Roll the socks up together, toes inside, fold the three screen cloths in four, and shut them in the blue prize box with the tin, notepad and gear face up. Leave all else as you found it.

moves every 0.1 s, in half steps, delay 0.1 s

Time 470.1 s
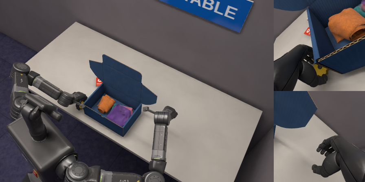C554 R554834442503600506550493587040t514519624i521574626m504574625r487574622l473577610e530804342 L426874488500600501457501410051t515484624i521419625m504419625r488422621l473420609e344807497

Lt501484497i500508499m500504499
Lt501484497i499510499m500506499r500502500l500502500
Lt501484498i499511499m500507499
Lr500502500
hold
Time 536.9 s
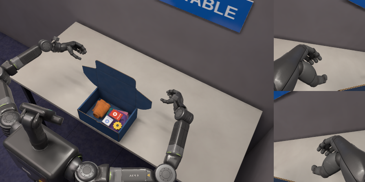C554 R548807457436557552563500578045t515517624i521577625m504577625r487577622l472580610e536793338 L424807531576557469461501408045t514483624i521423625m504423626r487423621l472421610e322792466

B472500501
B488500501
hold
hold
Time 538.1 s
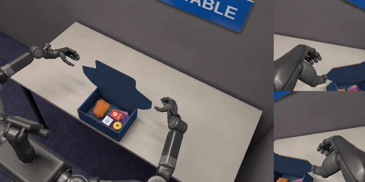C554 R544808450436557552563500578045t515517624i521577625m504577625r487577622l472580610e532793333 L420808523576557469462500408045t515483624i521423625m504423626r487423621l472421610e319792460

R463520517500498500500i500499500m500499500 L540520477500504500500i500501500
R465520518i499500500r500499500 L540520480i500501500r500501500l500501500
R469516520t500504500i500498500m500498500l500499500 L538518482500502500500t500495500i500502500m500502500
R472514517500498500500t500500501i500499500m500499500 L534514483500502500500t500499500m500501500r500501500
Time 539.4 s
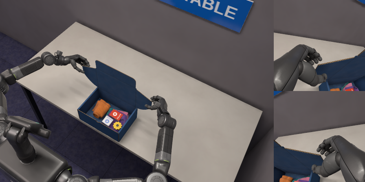C554 R531816457435557550561500580040t515519625i521574625m504574625r487575622l472577610e532796337 L434816516574557465457500410040t515481624i521426625m504426625r488425622l472423610e326795463

Rt500504500i500498500m500499500 Lt500498500i500502500m500502500r500502500l500501500
Rt501512497i500493499m500496499 Lt500494499i500503499m500502499r500501500l500501500
Rt500495501i500501501m500499501 Lt501485497i500508499m500505499
Lt500498500i500501500m500501500
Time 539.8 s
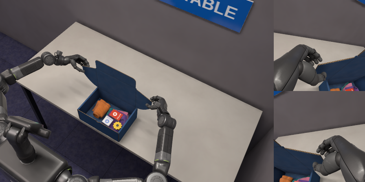C554 R531816457435557550561500580025t516530623i521568625m504571625r487572622l472574610e532796337 L434816517574557465457500410031t515475623i521430625m504429625r488428621l472426610e326795463

Rt499495501i500501500m500501500r500497500l500497500 Lt500493499i500504500m500503500r500503500l500503500
Rt500505499i500497499m500499499 Lt499505502i500498501m500499501
Rt500502500i500497500m500497500r500497500l500499500 Lt500494499i500504500m500502500r500505500l500505500
Rt500503500i500496500m500496500r500496500l501496500 Lt499504502i500500501m500501501r500502500l500502500
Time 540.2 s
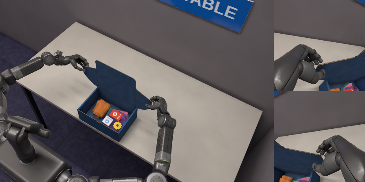C554 R531816457435557550561500580028t515527624i521569625m504571625r487570622l472572610e532796337 L434816517574557465457500410023t515469623i521433625m504431625r488431621l472428610e326795463

Rm500496500 Lt500497500i500502500m500502500r500502500l500503500
Rt501511498i500495499m500498499 Lt501487496i500508498m500505499r500501500
Rt500500501i500500501m500498500 Lt500503500i500501500m500502500
Rt500506499i500497500m500498500 Li500498500
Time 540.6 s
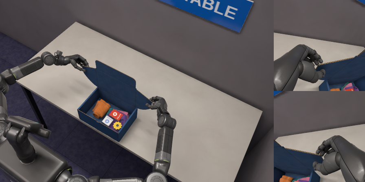C554 R531816457435557550561500580018t516532623i521564625m504566625r487566622l473568610e532796337 L434816517574557465457500410010t516462622i521439624m504435625r488433621l472432610e326795463

Rt499497501i500500501m500499501r500497500l500497500 Lt499508502i500497501r500503500l501503500
Rt500502499i500497499 Lt500496500i500502500m500501500
Rt501511497i500493498m500497499 Lt500500501i500501501m500502500r500502500
Rt500499501i500499500m500498500 Lt501494498i500503499m500503499r500501500
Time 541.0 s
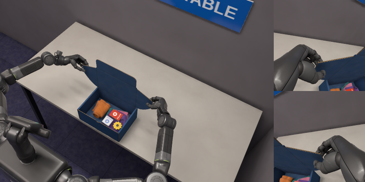C554 R531816457435557550561500580016t515533624i521562625m504565626r487563622l473566610e532796337 L434816517574557465457500410017t515468624i521437625m504435625r488436621l473435610e326795463

Rt499499501i500499501m500495500r500497500l500497499 Lt501486496i500508498m500505499r500503500l500503500
Rt500501500i500499500m500498500 Lt500499500i500503500m500503500
Rt500499500i500499500l500498500 Lt500495499i500503500m500501500
Rm500499500 Lt502485494i499509497m500505498r500501500
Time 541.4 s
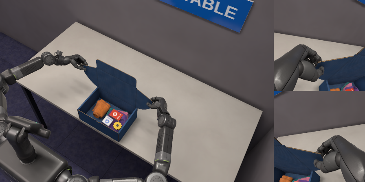C554 R531816457435557550561500580009t515536623i521559625m504561625r487561622l473563609e532796337 L434816517574557465457500410006t516461622i521442625m504440625r488439621l473437610e326795463

Ri500501500m500501500r500497500l500497500 Lt502481492i499511496r500504500l500503500
Rt500507498i500496499m500498499 Lt503477488i499514494m500507497r500505500l500504500
Rt500500501i500498500m500498500 Lr500504498
Rt500503499i500499500m500499500 Lt503478489i500515494m500507498r500505498l500503500
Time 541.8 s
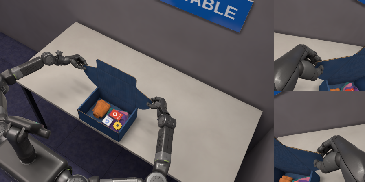C554 R531816457435557550561500580007t515537623i521558625m504560624r487558622l473560609e532796337 L434816516574557465457500410000t516456621i520444624m504442624r487441622l473441610e326795463

Rt502515495i499493498m500496499
Rt503528487i499486494m500492497 Lt503479490r501503499l500502500
Rt503525488i499486494r500496499l500496500 Lt502482492i499513495m501506498r501503499
Rt502516493i500488495m501495498r501494498 Lt501486494i499510496m501504498
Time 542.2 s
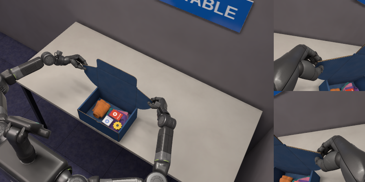C554 R531816457435557550561500580000t516544621i520556624m504557624r487558622l473560609e532796337 L434816517574557465457500410000t516456621i522444624m504443624r488441621l473443610e326795463

Rt503522489i500485493m501493497r501493497 Lt502479489i498515493m501506497
Rt503523488i500484493 Lt503477488i498516493m500507497
Rt503525487m500493497l500498500 Lt503476488i499517493m500508497r500504499l500502500
Ri498484493m500493497r501495498 L500498497
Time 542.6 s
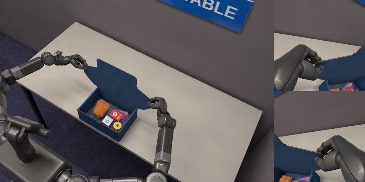C554 R531816457435557550561500580000t516543622i523555624m504556624r487557622l473556609e532796337 L434816517574557465457500410000t516456621i520444624m504443624r488441621l473444610e326795463

R499496499 Lt503475487i498518492
hold
hold
hold
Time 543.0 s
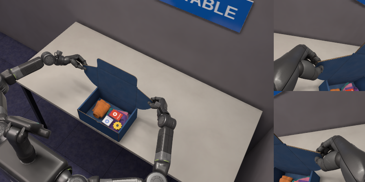C554 R531816457435557550561500580000t516543622i523555624m504556624r488556622l472554609e532796337 L434815516574557465457500410000t514456622i516444624m504443625r487442622l473446610e326795463

hold
R496498496499506499500 L497500494500494500500
R492498492499512499500 L494500489500488500500
R487496487500516500500 L493500484500486500500
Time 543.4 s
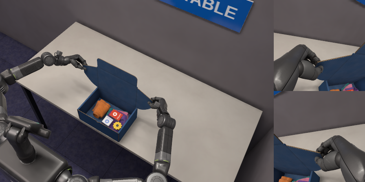C554 R531816457437558552564500577000t516543622i523555624m504556624r488557622l472554609e532794335 L434815516576557468461500408000t514456622i517444624m504443625r487442622l473446610e324794463

R487496487500516500500 L494500483499486501500e482478493
R487498487500516500500e503476480 L494500483499484501500
R486498489500516500500e501476482 L496500482499484501500
R484498487500516500500e501480487 L497502480500484500500
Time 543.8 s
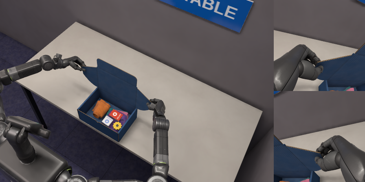C554 R529816455444558559572500569000t516543622i523555624m504556624r488557622l472554609e532790330 L433815513578557476471500404000t514456622i517444624m504443625r487442622l473446610e320790461

R482498490500516500500e500484486 L496500479500484500500
R480500489499518501500 L497502477499482501500
R477498489499518501500 L499502476499480501500
R477500489499518501500 L500502475500480500500
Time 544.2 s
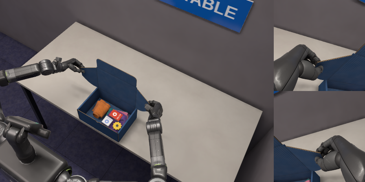C554 R527816452451558566580500560000t516543622i523555624m504556624r488557622l472554609e532788327 L432815510581558487484500401000t514456622i517444624m504443625r487442622l473446610e317789460

R476498490500518500500t504525487i497483493 L500500475500482500500e496500499
R477498492500518500500e500504500 L501500476499484499500i503519491m500508496
R476498493500516500500i495483492 L503500475499484499500
R475496494500514500500t502526486i493482491 L504500473499486501500
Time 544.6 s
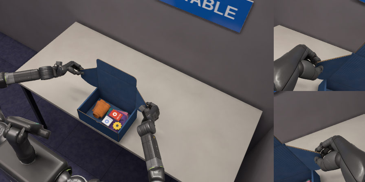C554 R524816450460558571587500549000t517543622i524555625m504556624r488556621l472554609e532789326 L432816507582557497497500400000t515456622i520444625m503443624r487443621l473446610e316789459

R475498494500514500500 L504500473500488500500t504476487i500518492
R476500493500512500500i502484493m501493497 L506500475500488500500
R476500493499512501500 L507498476499488499500
R477502494499512501500 L507500476497488500500i502519491
